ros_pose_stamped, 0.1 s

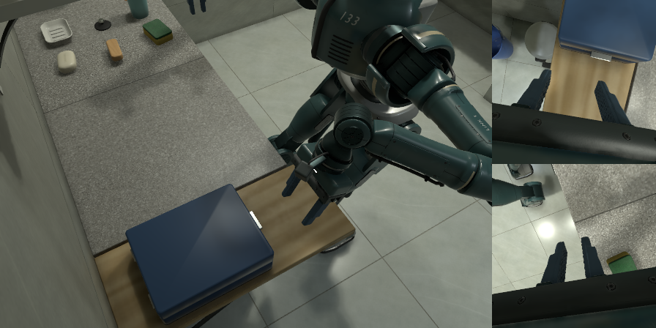R 370 -329 166, 1 18 -98, 100 0 1, 22. L 390 374 153, 41 5 -91, 11 -99 -1, 64. Base. Camera 632 701 837, -22 -54 -81, -93 38 0
right_pose: {position: {x: 0.3702, y: -0.3294, z: 0.1662}, orientation: {x: -0.703, y: -0.705, z: -0.066, w: 0.059}}
right_gripper: {position: 0.0224}
left_pose: {position: {x: 0.3902, y: 0.3744, z: 0.1525}, orientation: {x: -0.976, y: -0.054, z: -0.211, w: 0.015}}
left_gripper: {position: 0.0637}
base: {forward: 0.0000, left: 0.0000, turn_left: 0.000}

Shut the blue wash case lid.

finished: true
